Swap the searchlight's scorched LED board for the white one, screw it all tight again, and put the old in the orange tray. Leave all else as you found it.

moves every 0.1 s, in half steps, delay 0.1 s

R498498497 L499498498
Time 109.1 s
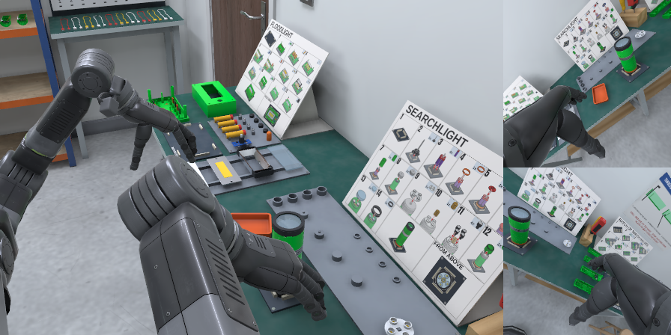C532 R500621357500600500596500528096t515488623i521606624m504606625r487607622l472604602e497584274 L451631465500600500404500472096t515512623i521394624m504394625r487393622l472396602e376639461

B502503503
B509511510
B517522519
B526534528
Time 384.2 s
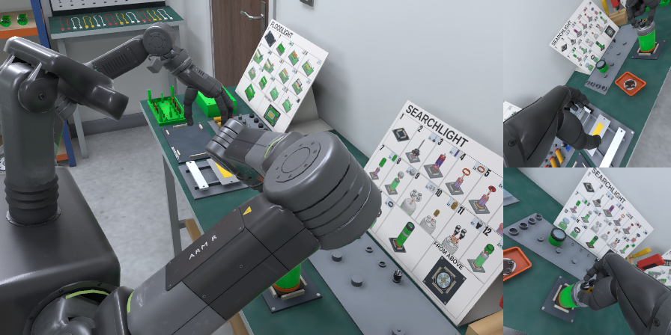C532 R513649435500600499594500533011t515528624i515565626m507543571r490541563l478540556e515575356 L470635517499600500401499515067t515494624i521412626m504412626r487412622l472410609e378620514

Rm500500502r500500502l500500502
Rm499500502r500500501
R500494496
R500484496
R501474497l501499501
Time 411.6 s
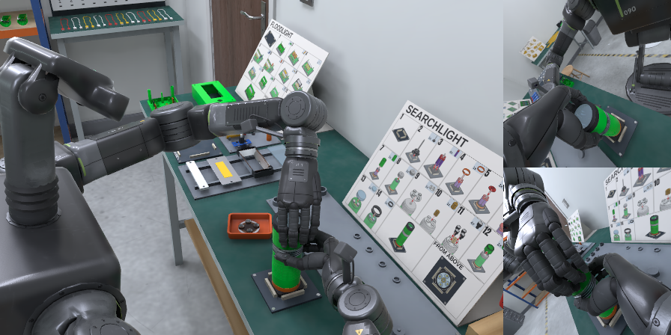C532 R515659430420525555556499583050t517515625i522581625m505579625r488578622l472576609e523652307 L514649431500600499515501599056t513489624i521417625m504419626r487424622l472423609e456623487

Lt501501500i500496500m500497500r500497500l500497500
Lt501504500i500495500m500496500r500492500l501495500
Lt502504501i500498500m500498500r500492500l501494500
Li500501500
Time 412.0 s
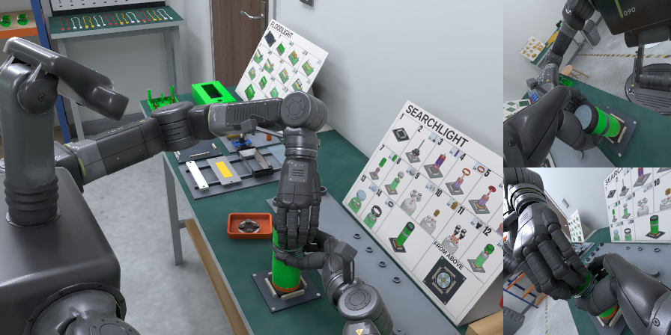C532 R515659430420525554556499583050t517515625i522581625m505579625r488578622l472576609e523652307 L514649431500600499515501599064t514493624i521413626m504415626r487417622l473417609e456623487

Lt501500500r500497500l500497500
Rt499550480 L498498501501486502500t500498500l499497500e492492510
L498498501503444501500t500498500
L498498504502406499500
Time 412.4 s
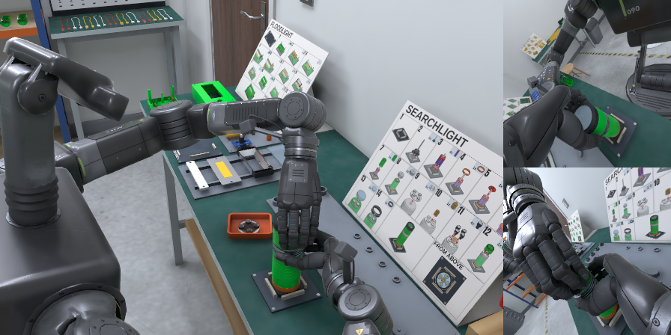C532 R515659430420525554556499583050t517515625i522581625m505579625r488578622l472576609e523652307 L514649430499600501500499600063t515493625i521415626m504415626r487414622l472413609e453622490

L498496504499388498500e431476560
L498498501497386499500e436450548
L497496499499394498500
L497500499499400498500
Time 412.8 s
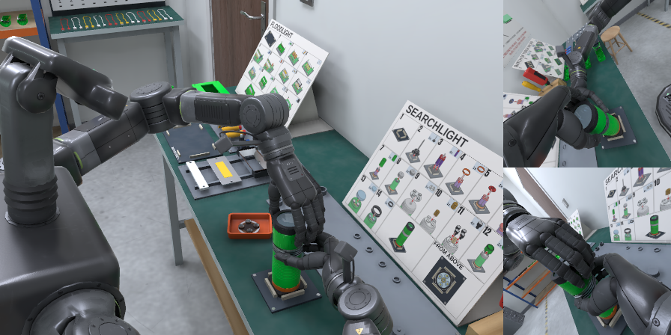C532 R515659430420525554556499583050t517515625i522581625m505579625r488578622l472576609e523651307 L514649431499600500437499578062t515492625i521415626m504415626r487414622l472412609e444617498

L498498501499404498500e484436496
L498498501499404498500e497428480
L499496498499402498500
Rt498549480r500493499 L499500498500396500500e534442449
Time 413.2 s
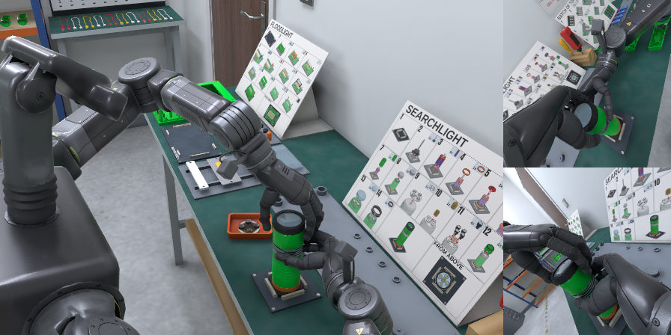C532 R515659430420525554556499583050t517515625i522581625m505579625r488578622l472576609e523651307 L514649431500600500401500513062t515492625i521415626m504415626r487414622l472412609e440601497

L500500500500388500500
L499498503500384500500e555448417
L498496501500380500500
L498498501500380500500
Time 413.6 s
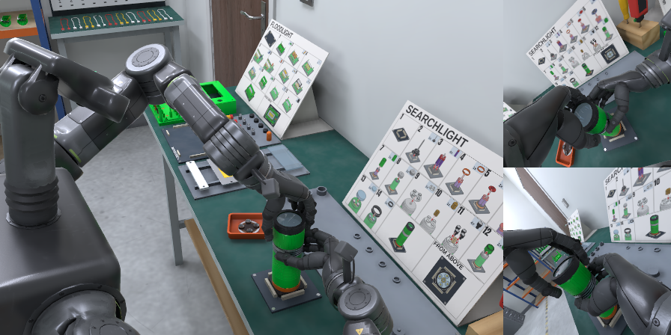C532 R515659430420525554556499583050t516515624i522581625m505579625r488578622l472576609e523652307 L514649431500600499422500438062t515492625i521415626m504415626r487414622l472412609e451591482

L497500499501380502500e555474398
L497500499501380502500
R499514498 L497496499501378502500
L497502499498378501500e542522427
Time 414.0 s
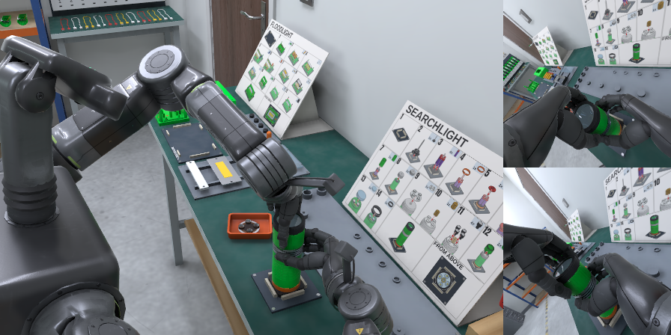C532 R515659429420525554556499583050t516515624i522581625m505580625r488578622l472576609e523651307 L514649431501600500493500400062t515492625i521415626m504415626r487414622l472412609e461589464

L497500502500378500500t500498500i500502500m500503500r500503500l500503500e530504426
L497500499501380502500t500496500i500505500m500505500r500505500l500505500e517490424
Rt504550480i499471493 L497496499500390500500m500505500e511484430
L498498501500428500500t500501500i500505500m500505500r500505500l500504500
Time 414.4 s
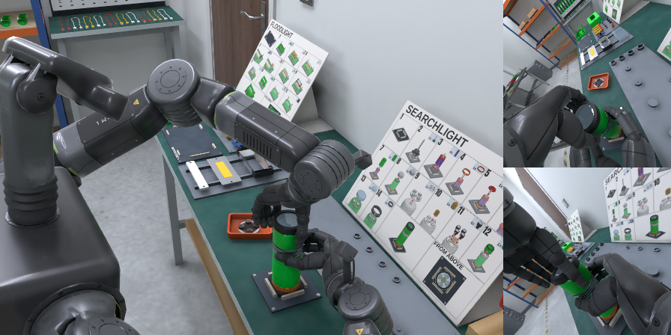C532 R515659430420525554556499583050t516515624i522581625m505579625r488578622l472576609e523651307 L513649431500600500562501421058t514491625i521418626m504418626r487418622l472416609e465589453

L499498503499470498500t501499500i500501500m500501500r500505500l500505500
Lt502481498i500509499m500504499r500505500
L498498501500500500500t504461491i500519496m500509497
Lt505449483i500526494m501513496
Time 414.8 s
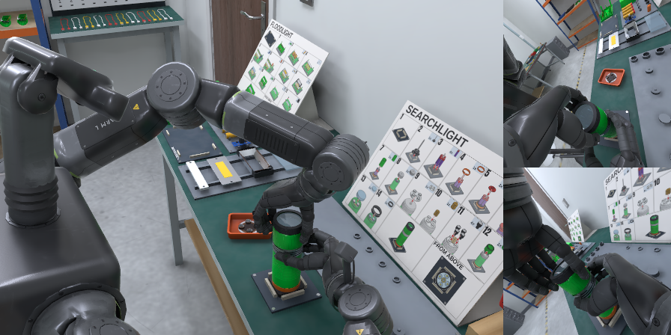C532 R515659430420525554556499583050t518515624i523581625m505579625r488578622l472576609e523652307 L514649431500600500578500438052t514488624i521421625m504422625r487424622l472422609e466589448

L497498502t505452484
Lt505455485i499528493m501515496r500504500l500504500
Lt504462489i498523495m500513497
Lt503470493i498518497m500510498
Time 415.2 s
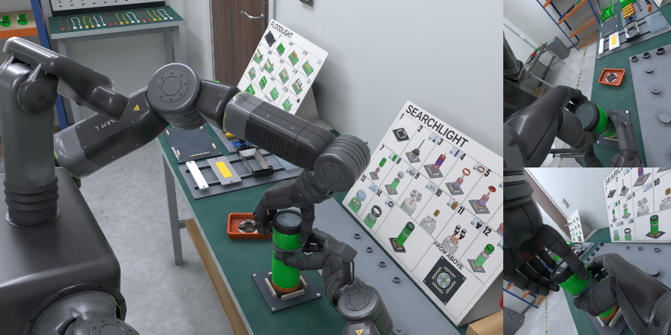C532 R515659430420525555556498583050t518515624i523581625m505579625r488578622l472576609e523652307 L514649430500600500578500438051t514487624i522420625m504422625r487427622l472425609e466589448

Lt503478496i499514498m500507499
Lt502484498i500510499m500505499
Rt501550480 Lt502488499i500508499m500504499
L498498504500516500500t502492500i499506500m500503500
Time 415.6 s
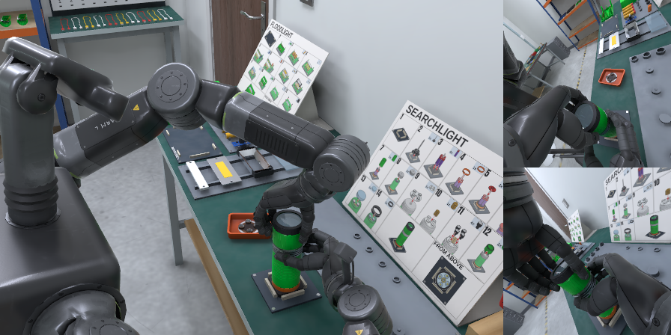C532 R515659430420525555556498583050t518515624i523581625m505579625r488578622l472576609e523652307 L514649431500600501578500438052t514489624i521420625m504422625r487428622l472426609e466589448

L497498502498560501500i499507500e494502529
L498498501498602501500t501484499i499510499m501504500e492512556
L498500501500622500500t501475496i500514498m501506499e490520572
L501498502499624498500t501467493i500518497m501508498
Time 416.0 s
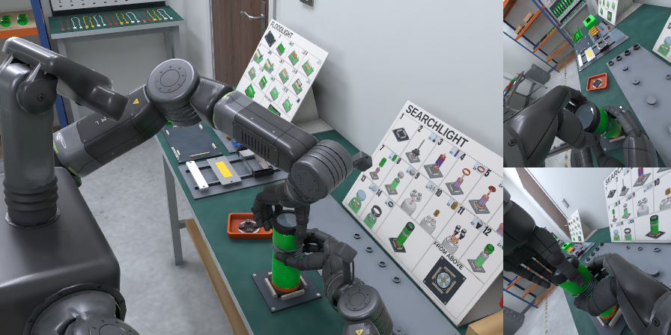C532 R515659429420525555556498583050t518515624i523581625m505579625r488578622l472576609e523652307 L513649431499600500540500409052t516489625i521421626m504423626r487428622l472426609e465589454

L501498502499624498500t501470494
Rt500550480 L500498500500626500500t501472495i499517497r500501500l501501500
L497498499500626500500t501476496i499515498
L497498499500626500500t501479497i499513498m500508498e442510594
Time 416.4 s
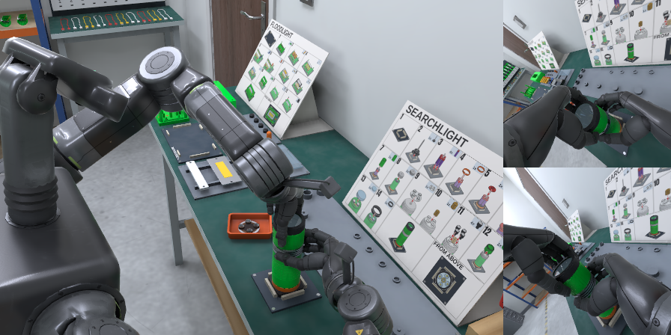C532 R515659429420525554556498583050t518515624i523581625m505579625r488578622l472576609e523652307 L514649431500600500446500416051t514487624i521420626m504422626r487429622l473426609e456589474

L499498498500626500500t501482497i500512498m500507498
L499498498500624500500t501484498e437534590
L497498499498618501500t501483498i500514498
L496498498498612501500t502479497i499516498m501509498
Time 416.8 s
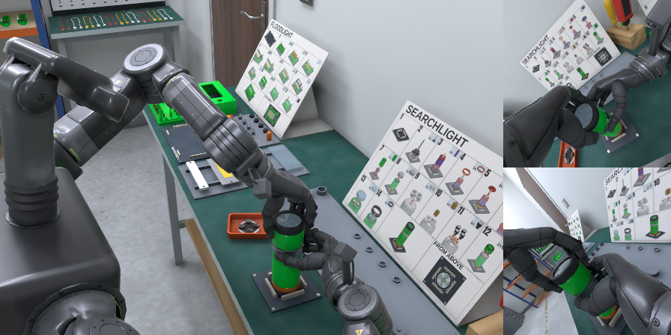C532 R515659430420525554556499583050t518515624i523581625m505579625r488578622l472576609e523652307 L514649431500600501401500486052t514487624i521419625m504421625r487429622l473427609e443595492

L496498498498604501500t502478496i499517497
L496498498498596501500m501510498
L496498498498594501500i500517498
L496498498498596501500e518578506
